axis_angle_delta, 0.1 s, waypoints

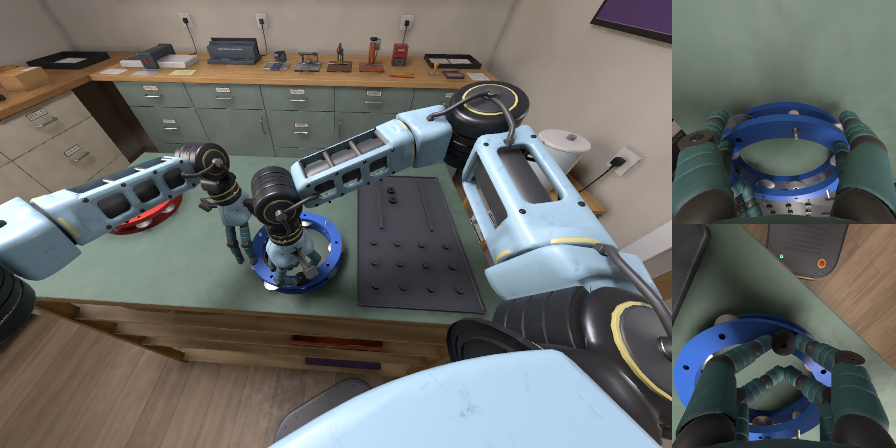R 379 -66 55, 0 0 -100, -16 99 0, 17, tips 18 -17 131, 19 17 131, -19 6 127, -19 -6 127. L 517 -13 48, -13 -17 -98, 79 -61 0, 112, tips 19 66 131, 19 -66 131, -19 -66 131, -19 66 131. Base. Head -26 49. Camera 120 -35 497, 59 -29 -76, -44 -90 0

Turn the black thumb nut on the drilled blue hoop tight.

right position: 0.2 0.0 -0.1; rotation: 0.11 0.99 -0.11 0.1; gripper: 0.4; thumb: 0.0 -0.1 0.0; index: 0.0 0.1 0.0; middle: 0.0 0.1 0.0; ring: 0.0 -0.1 0.0
left position: 0.1 0.0 -1.1; rotation: 0.85 -0.50 0.19 0.9; middle: 0.0 2.0 0.6; ring: 0.0 -1.2 0.4
base: 0.0 0.0 0.0
head: 0.7 -0.3
